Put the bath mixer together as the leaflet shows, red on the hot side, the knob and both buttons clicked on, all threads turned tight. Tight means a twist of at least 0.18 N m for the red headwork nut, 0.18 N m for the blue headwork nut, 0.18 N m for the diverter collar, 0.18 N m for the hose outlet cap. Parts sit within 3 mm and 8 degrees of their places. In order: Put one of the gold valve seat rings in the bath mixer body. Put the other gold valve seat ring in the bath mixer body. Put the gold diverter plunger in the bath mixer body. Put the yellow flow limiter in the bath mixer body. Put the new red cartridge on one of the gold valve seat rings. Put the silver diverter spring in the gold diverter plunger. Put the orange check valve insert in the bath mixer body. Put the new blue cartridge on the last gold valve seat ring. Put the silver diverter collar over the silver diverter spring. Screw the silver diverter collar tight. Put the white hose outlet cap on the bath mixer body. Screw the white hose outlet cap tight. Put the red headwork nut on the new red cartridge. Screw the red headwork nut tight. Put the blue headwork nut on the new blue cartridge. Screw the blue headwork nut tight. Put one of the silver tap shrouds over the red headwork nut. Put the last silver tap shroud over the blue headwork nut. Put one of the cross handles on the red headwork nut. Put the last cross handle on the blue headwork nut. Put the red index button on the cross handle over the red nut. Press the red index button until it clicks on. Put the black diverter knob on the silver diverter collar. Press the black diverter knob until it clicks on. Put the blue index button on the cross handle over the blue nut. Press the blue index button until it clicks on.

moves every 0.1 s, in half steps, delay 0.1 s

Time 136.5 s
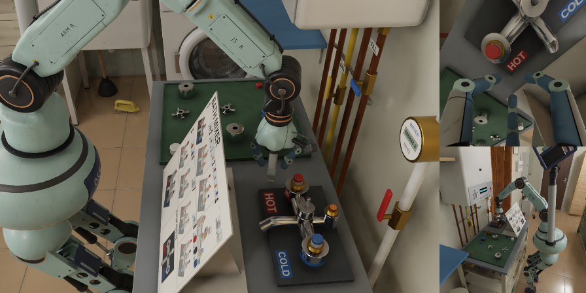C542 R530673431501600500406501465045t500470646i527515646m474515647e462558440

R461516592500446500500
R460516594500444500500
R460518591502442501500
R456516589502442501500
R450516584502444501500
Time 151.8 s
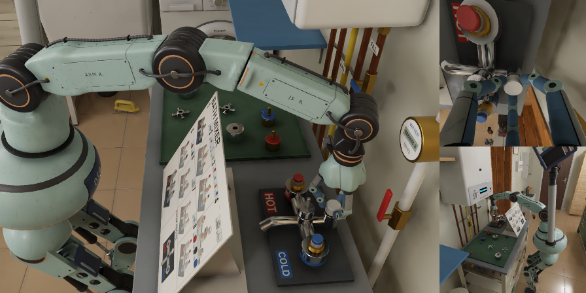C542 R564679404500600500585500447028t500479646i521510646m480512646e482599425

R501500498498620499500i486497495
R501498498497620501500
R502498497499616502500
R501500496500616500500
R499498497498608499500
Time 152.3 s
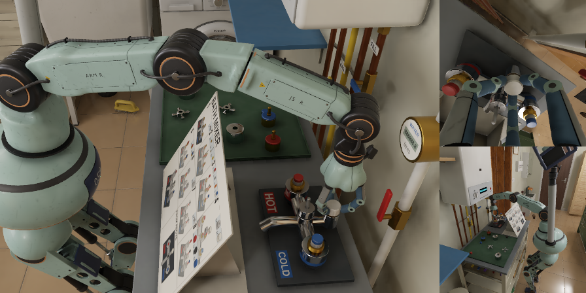C542 R564679404500600501490500400028t500479647i520511646m479511647e482600425

R499498497497570501500
R499498497499526502500
Rm512495495
hold
Rt500507497i491497496m510496496
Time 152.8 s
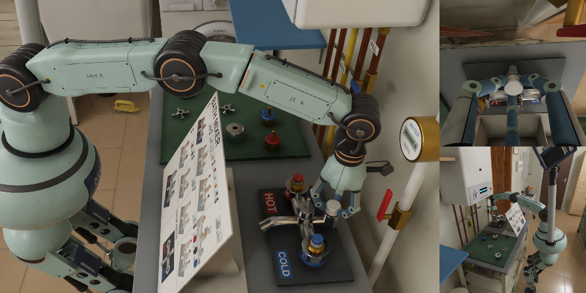C542 R564679404500600500450500413028t500479647i520511646m479511647e482600425

Rt500502499i497499499m503499499
R498496496500492500500t500499500i501501500m499500500
R497496498500452500500t500497500i503502500m497502500
R498494499500408500500t500496500i504503500m496503500
R498496499501388498500i503502500m497502500
R500498500503384499500i501501500m499501500
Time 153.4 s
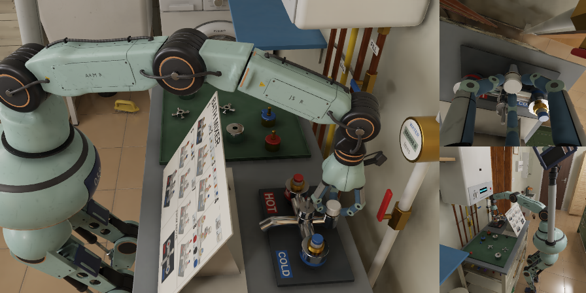C542 R564678404500600500493500400037t500475647i523513646m476513647e482599425

R500500500502386501500t500499500
R498502499500388500500t500499500m501500500
R498500499500386500500
R498500499500384500500
R500502500502386501500
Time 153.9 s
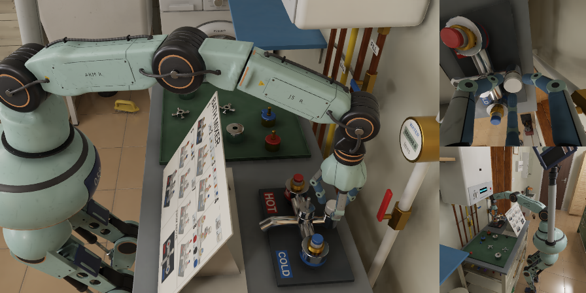C542 R564678404500600500584500446039t500473647i524514646m476513647e482598425

R500500500502384501500
R500500500502384501500
R500498500501386498500
R501500498501388498500
R501500498500386500500
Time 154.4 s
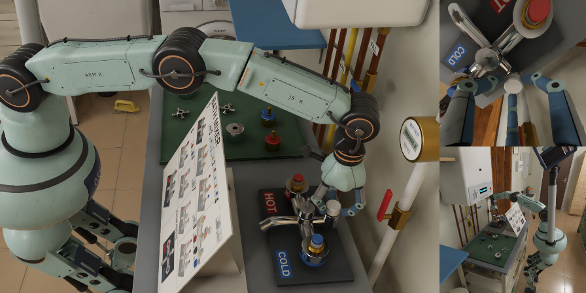C542 R564678404500600500588500548039t500473647i524514646m476513647e482599425

R500502500500384500500
R500500500502384501500
R500500500502386501500
R503502499500386500500
R502502501500386500500
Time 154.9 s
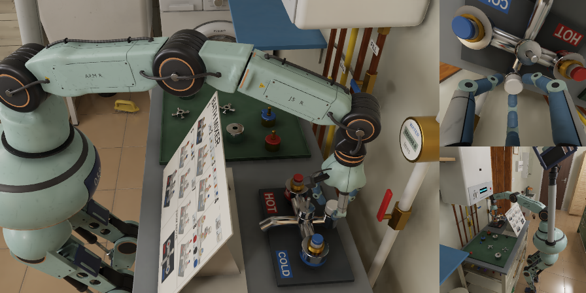C542 R564678403500600500488500599039t500473647i524514646m476513647e482600425

R500502500500386500500
R500502500501384498500
R500502500503392499500
R500502500500434500500
hold
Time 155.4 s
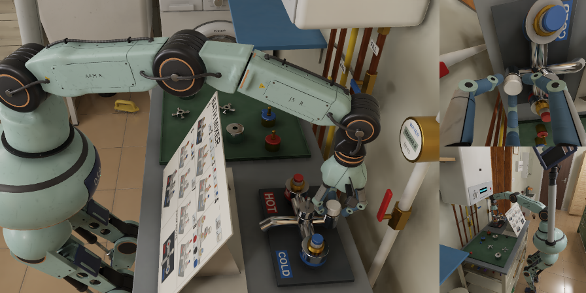C542 R564679403500600500415500553039t500473647i524514646m476513647e482600425

hold
hold
R502500501500508500500t500506500i496498500m505498500
R500500500500520500500
R500500500500538500500t500506500m505497500
